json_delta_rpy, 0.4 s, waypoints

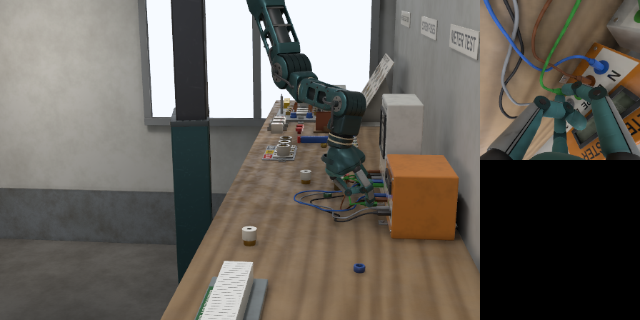R 309 -427 904, 46 -9 -88, 87 -16 47, 19, tips 0 29 105, 11 6 149, -10 6 150. Base. Camera -57 -1872 1398, 4 97 -25, 100 -5 -2

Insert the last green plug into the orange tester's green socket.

{"arm": {"position": {"x": 6.5, "y": -0.9, "z": 0.7}, "rotation": {"roll": 0.0, "pitch": -0.3, "yaw": 0.2}, "grip": 0.11, "thumb": {"thumb_x": 0.0, "thumb_y": 0.1, "thumb_z": -0.1}, "index": {"index_x": -19.1, "index_y": -11.1, "index_z": -13.5}, "middle": {"middle_x": 18.7, "middle_y": -10.8, "middle_z": -13.3}}, "base": {"forward": 0.3, "left": 0.0, "turn_left": 0.0}}
